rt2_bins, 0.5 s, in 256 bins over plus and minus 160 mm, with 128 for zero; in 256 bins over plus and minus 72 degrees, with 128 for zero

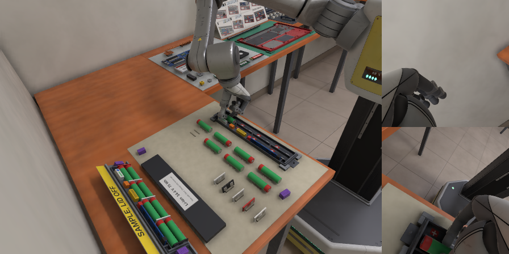R 492 -307 21, 37 -2 -93, -92 9 -37, 2, tips 18 39 122, 19 66 124, 7 49 68, -12 47 60. L 624 298 307, 0 0 -100, -100 0 0, 104, tips 9 10 133, 25 -112 135, 6 -113 135, -11 -113 131. Base. Camera 930 140 530, -41 -64 -65, -79 61 -10

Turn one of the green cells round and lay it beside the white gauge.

0 128 128 128 128 128 128 243 127 120 131 127 137 131 128 128 128 128 128 128 128 128 128 128 128 128 0 128 128 128 128 128 128 128 128 128 128 128 128 128 128 128
